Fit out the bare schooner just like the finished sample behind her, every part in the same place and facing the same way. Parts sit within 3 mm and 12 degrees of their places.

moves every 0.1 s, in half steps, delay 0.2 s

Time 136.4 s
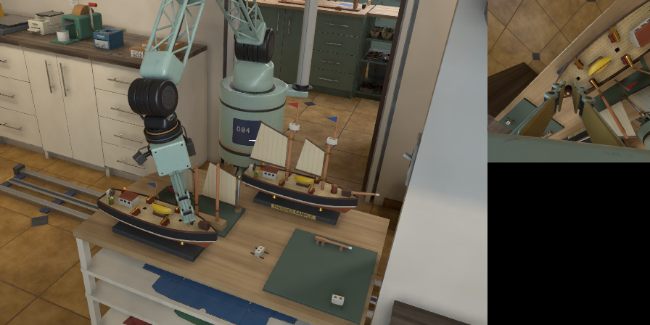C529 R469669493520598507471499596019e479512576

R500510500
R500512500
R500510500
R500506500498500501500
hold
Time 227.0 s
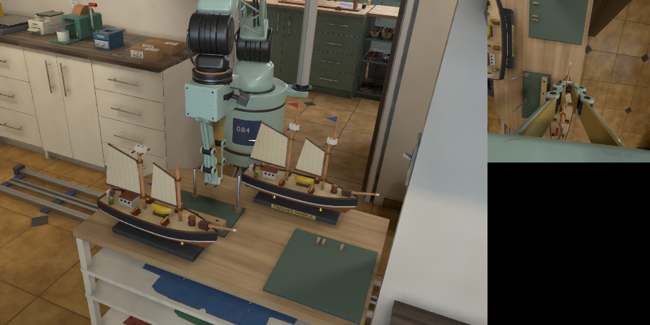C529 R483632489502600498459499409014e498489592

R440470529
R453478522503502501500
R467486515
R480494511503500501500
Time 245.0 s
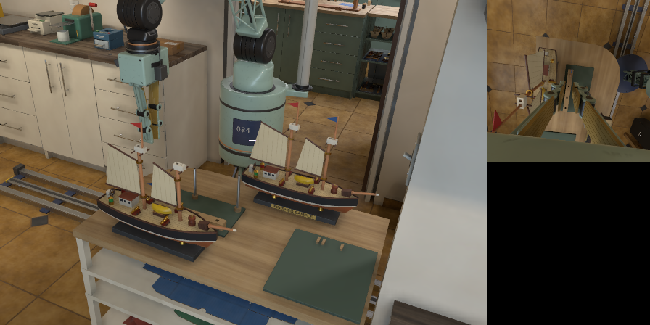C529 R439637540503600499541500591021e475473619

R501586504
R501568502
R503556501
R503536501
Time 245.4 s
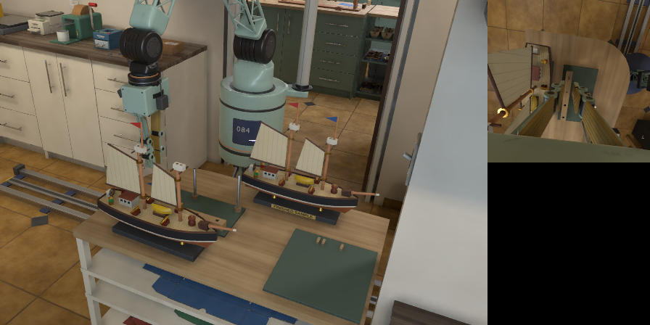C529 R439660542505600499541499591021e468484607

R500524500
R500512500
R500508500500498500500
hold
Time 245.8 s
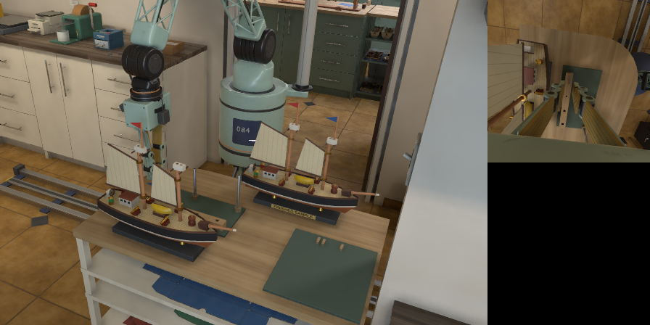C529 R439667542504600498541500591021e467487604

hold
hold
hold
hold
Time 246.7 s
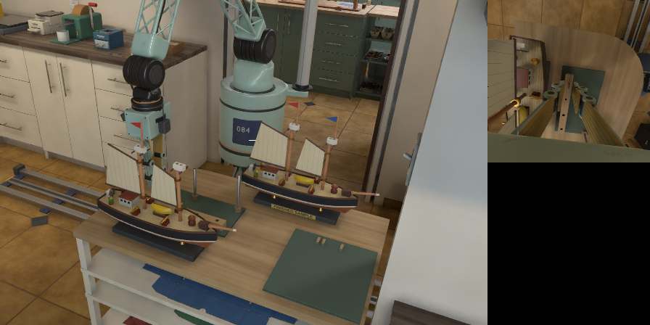C529 R440677541504600499540499592021e464493599

R500532500
R501516502
R500510500
hold
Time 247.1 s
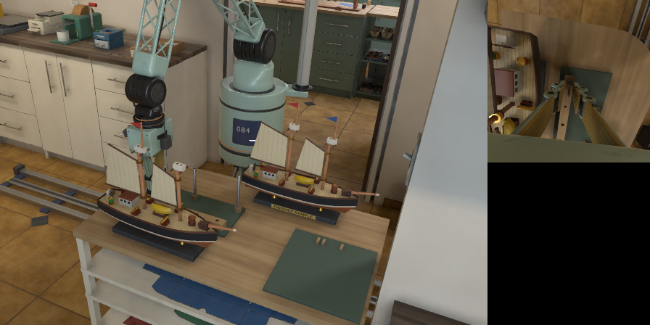C529 R440687542504600499540499592021e462499593

hold
hold
hold
hold
R500500500500502500479
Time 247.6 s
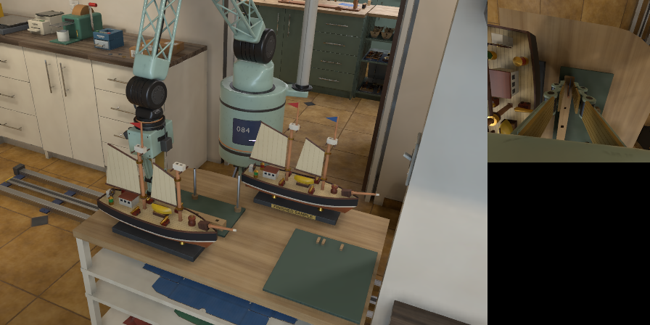C529 R440689542504600498540500592021e461500592

hold
hold
hold
hold
hold
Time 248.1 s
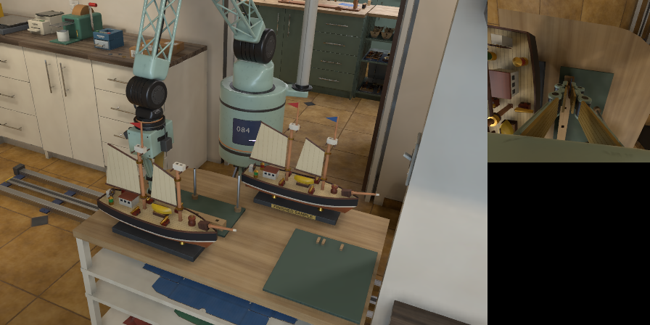C529 R440689542504600498541500591004e461500592

hold
hold
R502500499501500504500
R504496499503500508500
R504480499503500508500
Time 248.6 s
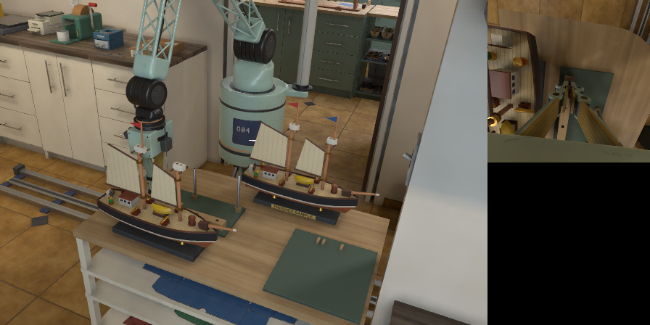C529 R440689542504600498541500591004e461500593

R502466499
R500454500
R499444498
R501426497
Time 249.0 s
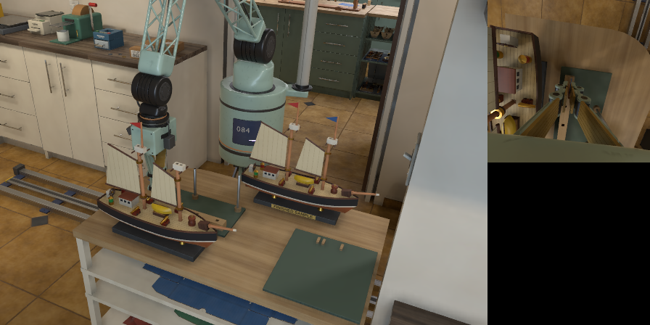C529 R441685542500600499541501591004e465497594

R503410495
R504400492
R506398487
R510402480
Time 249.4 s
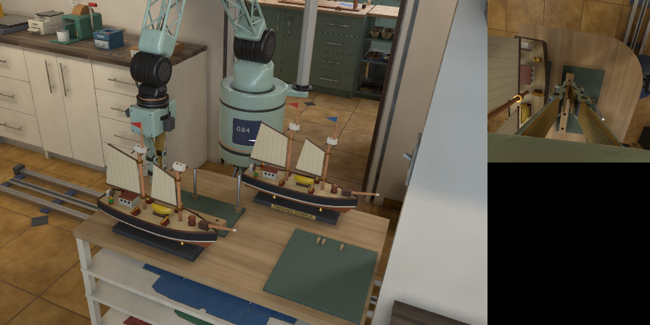C529 R441669541500600499541501591004e470487603

R513404470504502499500
R520408460
R525416449
R532426437500502500500
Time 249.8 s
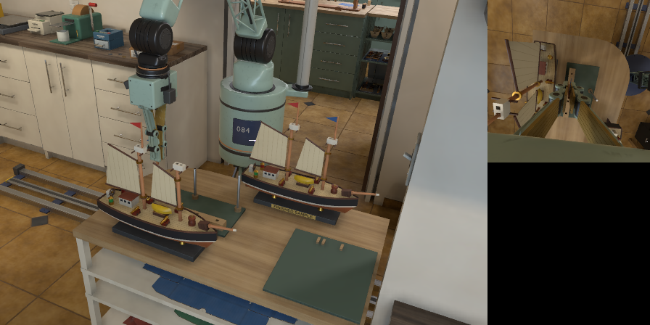C529 R444644536500600500541501591004e479476614

R535436429500502500500
R540450419
R541462415500500500500
R540470417
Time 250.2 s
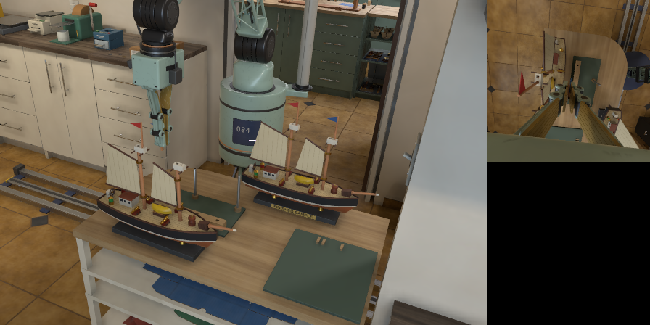C529 R450629524499600500542500591004e484475613

R539474426
R532482439
R526488451
R516494465
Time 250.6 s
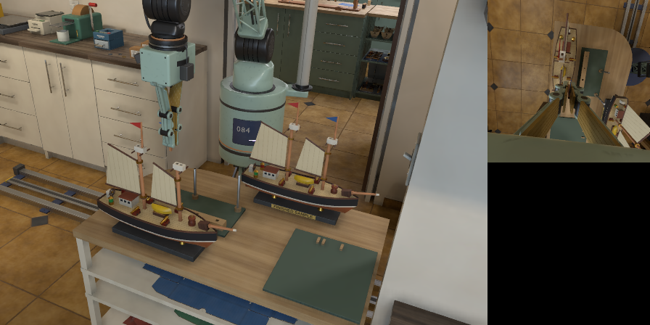C529 R459621507498600502542499591004e489480605

R509500478
R506506487
hold
R501502497
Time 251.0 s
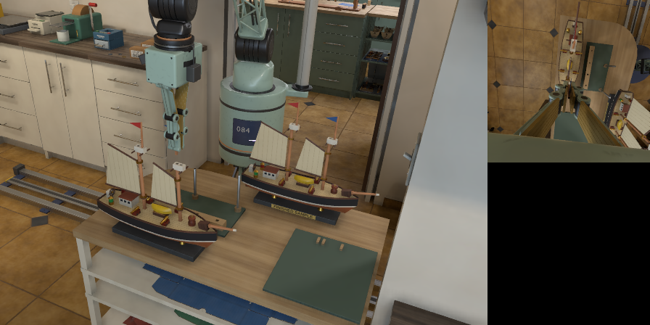C529 R463619499499600501542500591004e490483601

hold
hold
hold
hold
R501502497500502500500
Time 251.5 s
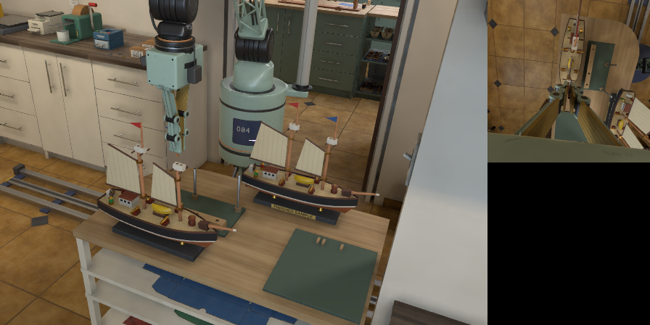C529 R464620498499600500542500591004e490483600

R503504497
R505504496
R508504497
R506506498
R505508496500502500500
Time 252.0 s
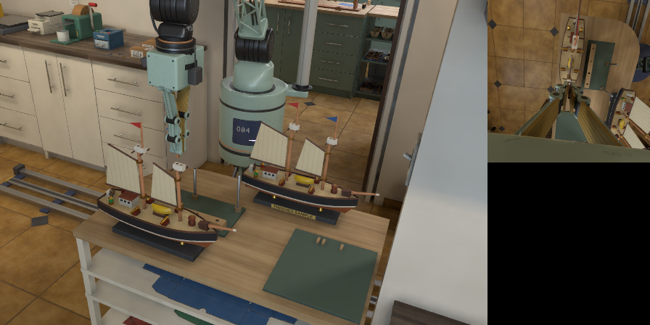C529 R464621497499600500543500590004e491483600

R503510497
R504510499
R504510499
R502510499
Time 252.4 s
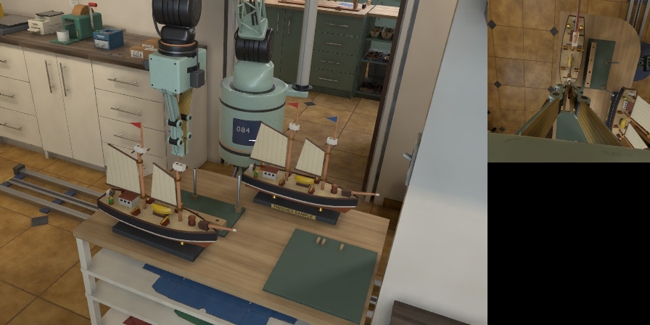C529 R465623497499600501544500590004e491484598

R500512500
R500510500
R500508500
R500508500
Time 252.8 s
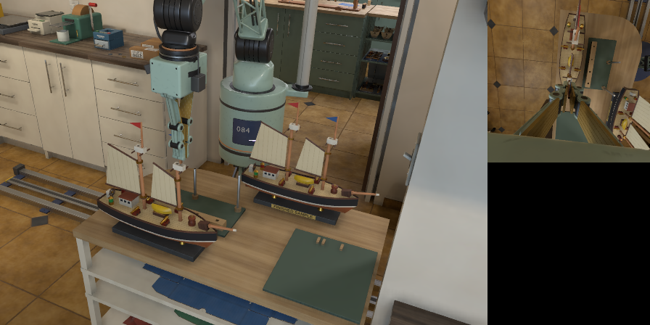C529 R466625497499600501544500590004e491485598

R500508500
R500510500
R500508500
R500508500
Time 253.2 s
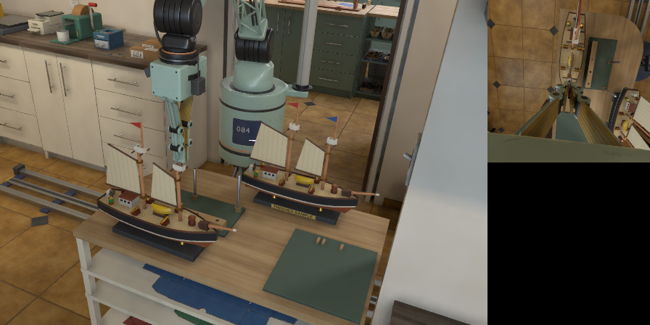C529 R466626497499600500544500590004e491485597

R501506502
hold
hold
hold
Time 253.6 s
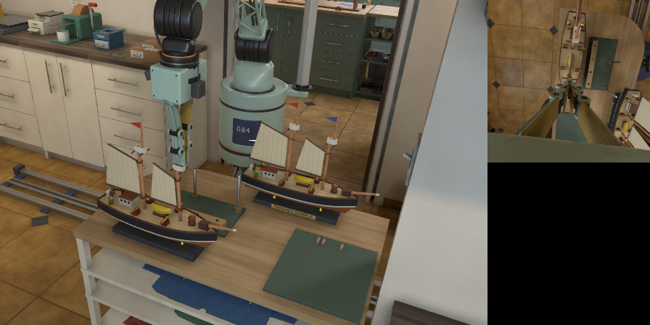C529 R466628497499600500544500590004e491486597

hold
R500500500502500499510
R500500500500500500509
R499500498500500500500
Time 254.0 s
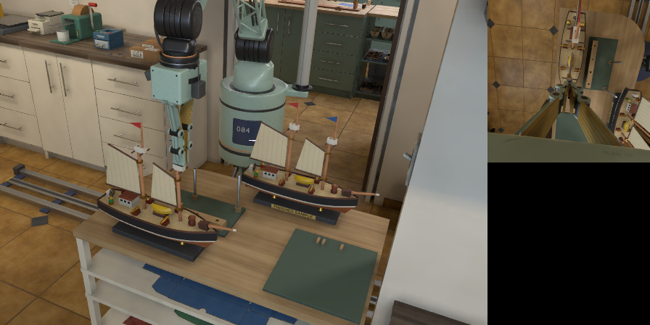C529 R466628497499600501544500590004e491486596

hold
R500502500
hold
hold
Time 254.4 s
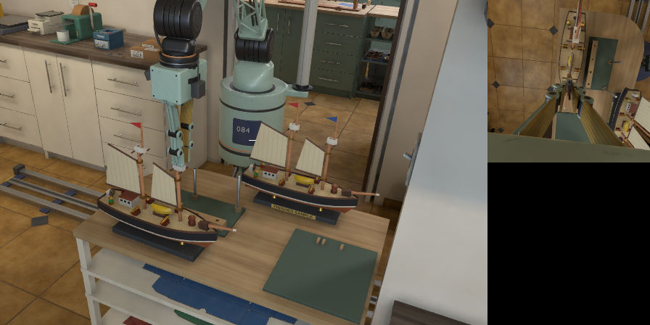C529 R466628497499600501544500590015e491486596

hold
R500474500500500500540
R500446500500500500540
R500422500500500500540
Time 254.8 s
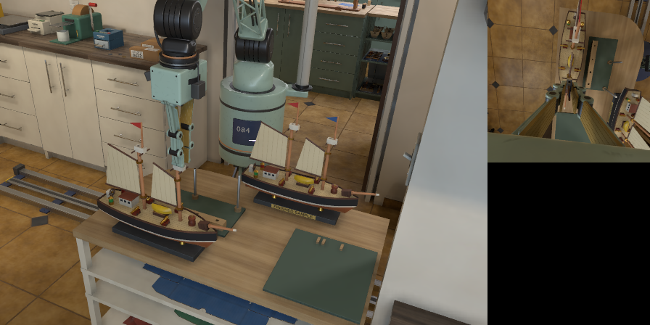C529 R466628497499600501544500590015e491486596

R499416498500500500540
R500410500502500499540
R500406500502500499540
R500420500502500499540
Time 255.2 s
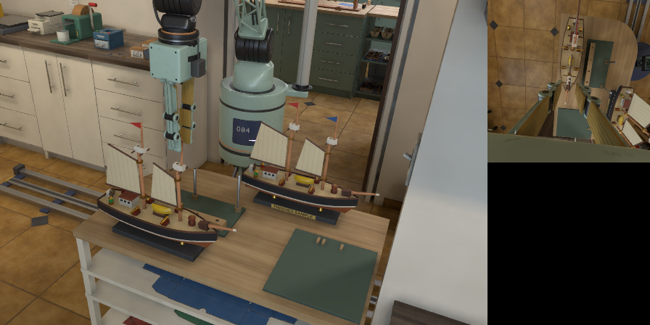C529 R466613497499600500544500590045e492481602

R500438500502500499536
R500458500
R499474498
R499484498
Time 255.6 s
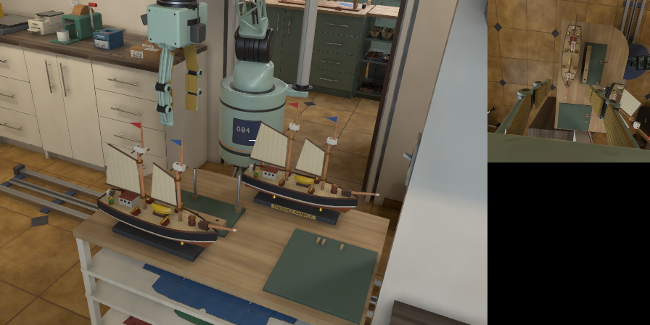C529 R466594497499600500544500590109e493477607

R500492500
hold
hold
hold
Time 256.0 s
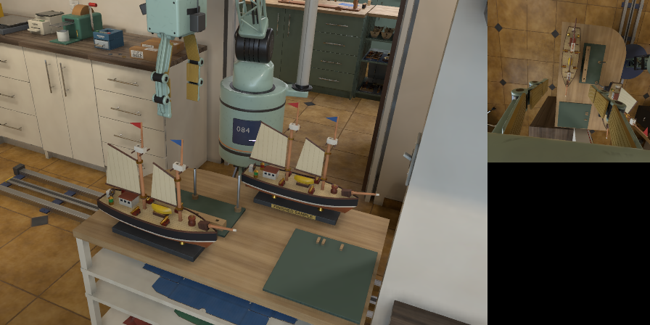C529 R466591497499600501544500590110e493477607

hold
hold
hold
hold
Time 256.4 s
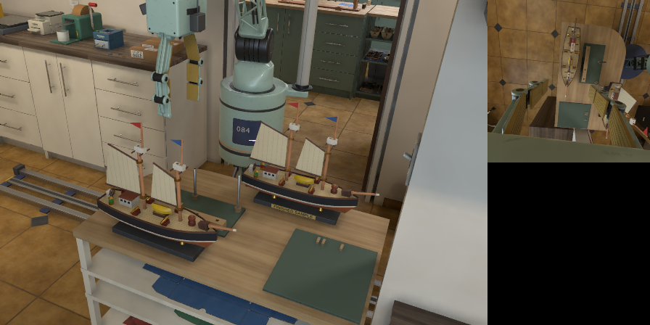C529 R466591497499600501544499590110e493477607

hold
hold
hold
hold
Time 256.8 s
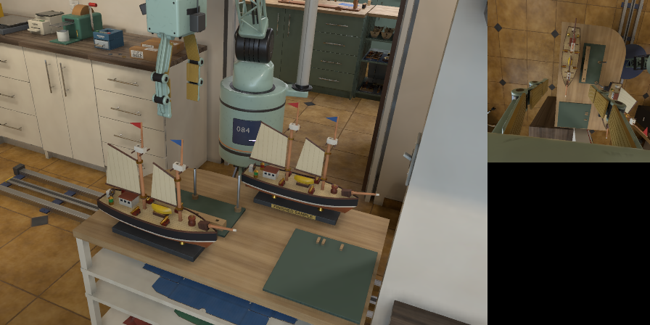C529 R466591497499600501544499590110e493477607

done
